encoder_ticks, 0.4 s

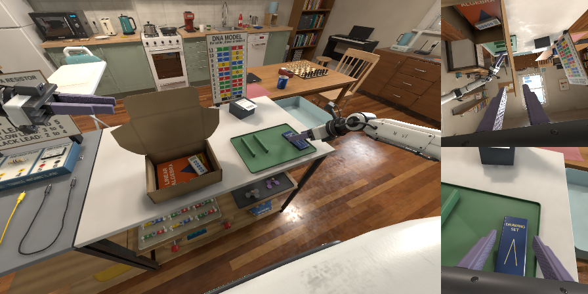R joints 38 81 -55 81 -83 33 -17, 552 -545 41, 65 10 -76, 15 -99 0, 76. L joints 65 34 -30 56 -61 90 111, 599 165 304, 7 -96 -25, 100 7 0, 35. Torso joints 369. Base. Head -17 46. Camera 147 -24 520, 67 -21 -72, -30 -96 0
2478,2966,1424,2973,1102,2419,1849,76,2787,2438,1704,2680,1356,3071,3313,35,369,0,0,2048,1852,2568

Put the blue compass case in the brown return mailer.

2469,2939,1417,2949,1089,2399,1850,76,2787,2438,1704,2680,1356,3071,3313,35,370,0,0,2048,1852,2566
